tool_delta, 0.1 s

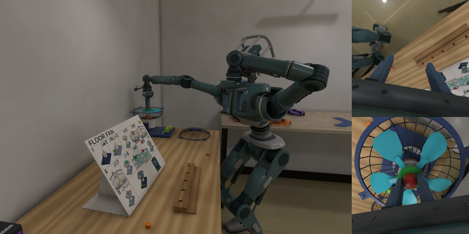R -218 294 1598, 0 100 0, -39 0 92, 29. L 244 176 901, -1 100 0, -87 0 -50, 68. Base. Camera 507, 0 23 97, 100 0 0

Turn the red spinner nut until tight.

R500501500500500500510 L500500500 B500500500
